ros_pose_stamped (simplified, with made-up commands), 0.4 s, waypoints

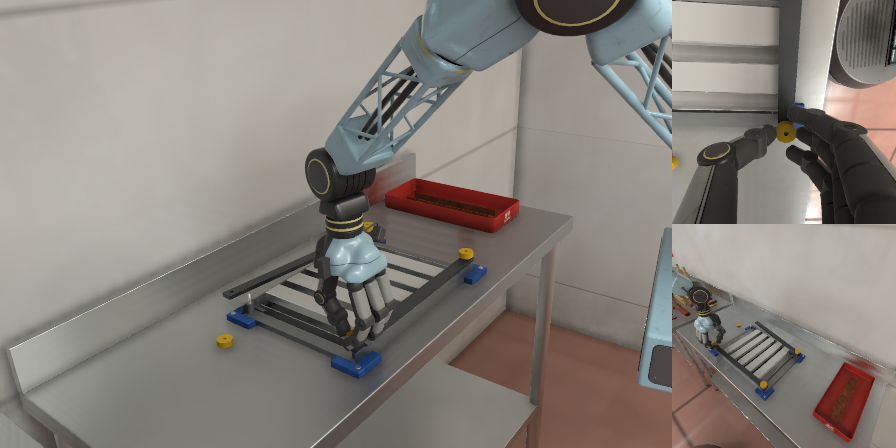R 608 181 69, -4 1 -100, -98 21 4, 25, tips 0 -22 176, 30 13 176, 0 27 179, -30 14 176. Camera 169 1003 665, 45 -80 -40, -88 -47 -5
pose: {position: {x: 0.6081, y: 0.1806, z: 0.0688}, orientation: {x: 0.630, y: -0.777, z: -0.016, w: 0.014}}
gripper: {position: 0.0254}
thumb: {thumb_x: 0.0000, thumb_y: -0.0220, thumb_z: 0.1759}
index: {index_x: 0.0303, index_y: 0.0126, index_z: 0.1765}
middle: {middle_x: 0.0000, middle_y: 0.0267, middle_z: 0.1795}
ring: {ring_x: -0.0303, ring_y: 0.0143, ring_z: 0.1764}

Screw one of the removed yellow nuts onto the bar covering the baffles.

pose: {position: {x: 0.6068, y: 0.1816, z: 0.0696}, orientation: {x: 0.768, y: -0.640, z: -0.013, w: 0.017}}
gripper: {position: 0.0319}
thumb: {thumb_x: 0.0000, thumb_y: -0.0266, thumb_z: 0.1757}
index: {index_x: 0.0303, index_y: 0.0199, index_z: 0.1769}
middle: {middle_x: 0.0000, middle_y: 0.0311, middle_z: 0.1790}
ring: {ring_x: -0.0303, ring_y: 0.0212, ring_z: 0.1769}
